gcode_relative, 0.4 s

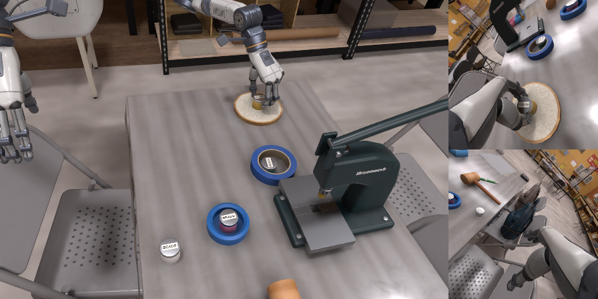R 531 3 218, 0 0 -100, 100 0 0, 96, tips 15 -12 123, 21 106 124, 4 106 125, -13 107 122, -28 104 102. L 301 524 40, 0 0 -100, -90 -43 0, 32, tips 14 -22 124, 24 -70 125, 6 -68 126, -10 -42 56, -22 -42 51. Camera 1001 202 628, -65 21 -73, 24 97 7

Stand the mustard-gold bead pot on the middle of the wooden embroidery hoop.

T2 G91 G1 X0.0 Y0.0 Z0.0 A0.0 B0.0 C0.0 S48.3
T2 M100 (thumb) -0.2 7.3 0.1
T2 M100 (index) 0.3 -8.2 0.1
T2 M100 (middle) 0.0 -10.3 0.2
T2 M100 (ring) 0.1 2.8 4.9
T2 M100 (little) -0.1 0.8 3.5
